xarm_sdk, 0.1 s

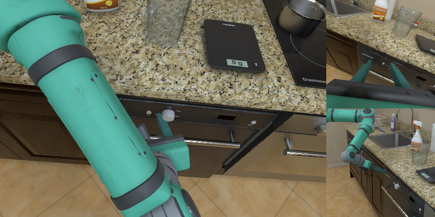R 57 -569 894, 68 -48 -56, -50 -86 12, 68. Camera -124 -390 1342, 33 -45 -83, -68 -73 12
arm.set_servo_cartesian([56.7, -568.7, 894.0, 168.3, -55.1, -20.8])
arm.set_gripper_position(451)

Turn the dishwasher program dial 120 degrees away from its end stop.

arm.set_servo_cartesian([44.9, -582.2, 867.4, 168.2, -63.2, -24.3])
